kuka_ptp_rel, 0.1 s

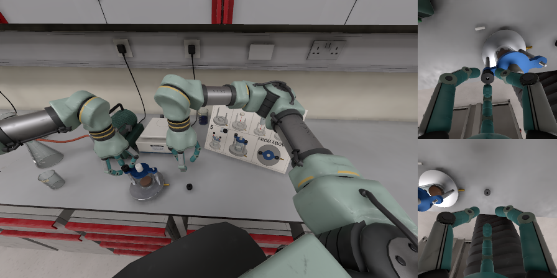R joints 97 28 -82 113 -122 121 8, 429 -91 179, 0 0 -100, -81 -59 0, 34, tips 0 -25 147, 22 12 147, -22 12 147. L joints 100 26 -98 91 -115 105 -67, 533 119 138, 0 0 -100, -13 -99 0, 31, tips 0 24 146, 21 -12 146, -20 -11 146. Torso joints 404. Base. Head -24 40. Camera 105 -35 551, 70 -31 -65, -41 -91 0

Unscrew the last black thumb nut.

R: GRIP(34.1)
L: PTP_REL {A1 0.73, A2 0.08, A3 -1.30, A4 0.28, A5 1.26, A6 -1.45, A7 -12.25}
L: GRIP(34.5)
